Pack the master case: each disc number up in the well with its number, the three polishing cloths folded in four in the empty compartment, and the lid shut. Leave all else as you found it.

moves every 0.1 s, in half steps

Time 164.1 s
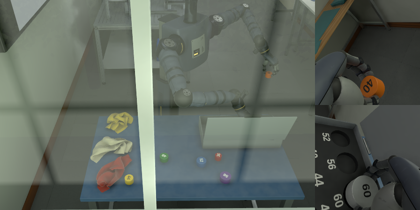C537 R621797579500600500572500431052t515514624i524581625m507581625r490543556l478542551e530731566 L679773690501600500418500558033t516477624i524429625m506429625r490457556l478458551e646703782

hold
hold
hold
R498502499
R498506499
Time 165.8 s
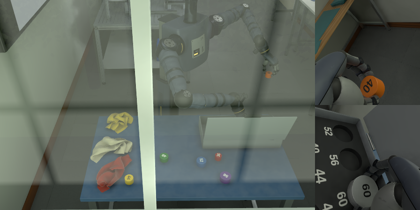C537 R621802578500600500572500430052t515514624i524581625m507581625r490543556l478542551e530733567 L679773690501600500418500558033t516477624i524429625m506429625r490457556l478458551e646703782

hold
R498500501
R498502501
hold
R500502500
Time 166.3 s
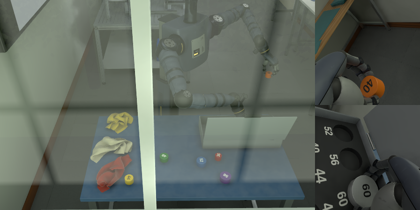C537 R621802578500600500572500430052t516514624i524581625m507581625r490543556l478542551e530733567 L679773690500600500418500558033t516477624i524429625m506429625r490457556l478458551e646703782

hold
hold
Rt501517498i499491499m499492499
Rt500506500i500497500m500497500
Rt500499500i500501500m500501500
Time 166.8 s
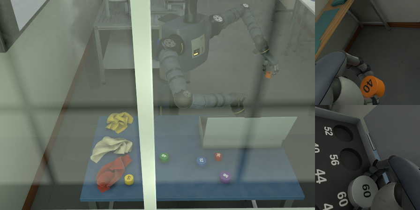C537 R621802578500600500572500430053t515513625i524581626m506581625r490543556l478542551e530733567 L679773690501600500418501558033t516477624i524429625m506429625r490457556l478458551e646703782

Rt500498500i500502500m500502500
Rt500497500i500503500m500504500
Rt500497500i500503500
Ri500503500m500503500
Ri500503500m501503500
hold
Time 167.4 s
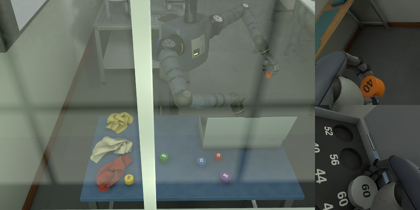C537 R621802578500600500572500430061t515509625i524586626m507585625r490543556l478542551e530733567 L679773690501600500418501558033t516477624i524429625m506429625r490457556l478458551e646703782

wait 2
R500496500
R500490500i500499500
R499482498t500499500i500498500m499499500r500499502l500499501
R499476498r500498504l500498504
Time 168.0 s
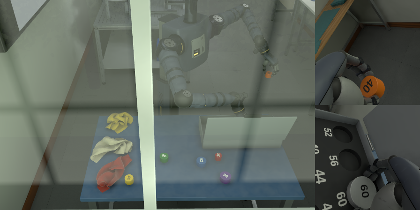C537 R621800578500600500572500430062t515509625i524586626m507586625r490543556l478542551e530732567 L679773690500600500418500558033t516477624i524429625m506429625r490457556l478458551e646703782

R498468501r500496505l501497504
R492466502t500497500i500503500m500503500r500498506l501499505
R482468503m500503500r500500504
R473472506502502499500r500501503l500500502
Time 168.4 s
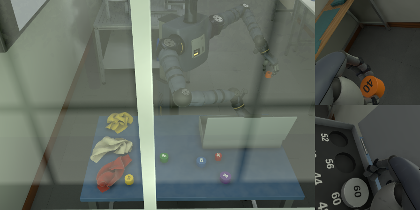C537 R619794579500600500572500431066t515506625i524587626m507588625r490540563l478539556e528729565 L679773690500600500418500558033t516477624i524429625m506429625r490457556l478458551e646703782

R459480510r500500502l500500502
R448484514500502500500r500500502
R436488515500504500500r500500502l501500502
R430492517500504500500
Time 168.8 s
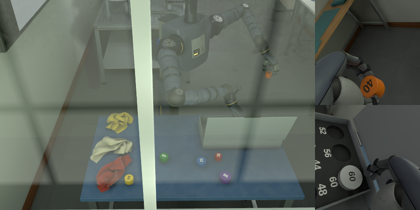C537 R609790581501600500570499429067t515506625i524588626m507588625r490541565l478539558e519727563 L679773690500600500418500558033t516477624i524429625m506429625r490457556l478458551e646703782

R425494514501504502500
R426494512501506502500
R425496508500508500500
R425498502500508500500
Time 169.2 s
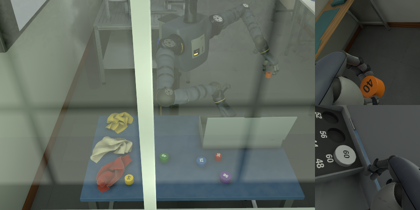C537 R595789584500600500568500426068t515506625i524588626m507588625r490541566l479539559e506726562 L679773690500600500418500558033t516477624i524429625m506429625r490457556l478458551e646703782

R424498498501510502500 L496500493
R425498493501512502500 L493502485
R426500489501514502500 L490504474500502500500
R425500487500516500500 L487504464500504500500
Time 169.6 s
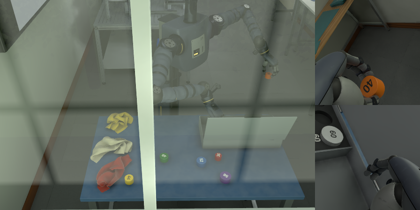C537 R576788582500600500560500420068t515506625i524588626m507588625r490541566l479539559e491723564 L678774687500600500419500558033t516477624i524429625m506429625r490457556l478458551e649704780

R425500487500514500500 L484506455500504500500
R426500489500514500500 L479508446500504500500
R426500489500514500500 L476508440500506500500
R425502487501514502500 L477508438500506500500
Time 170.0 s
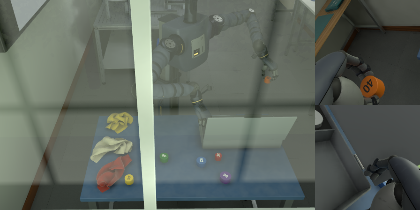C537 R560788579501600500551499414068t515506625i524588626m507588625r490541566l479539559e476718568 L673775676500600500421500561033t516477624i524429625m506429625r490457556l478458551e656709771

R426500483501516502500 L477510438500506500500
R428500482500516500500 L477510438t502480494i498510497m500509496
R435498480500514500500 L478508442499504498500
R441498478500512500500 L480506448500506500500
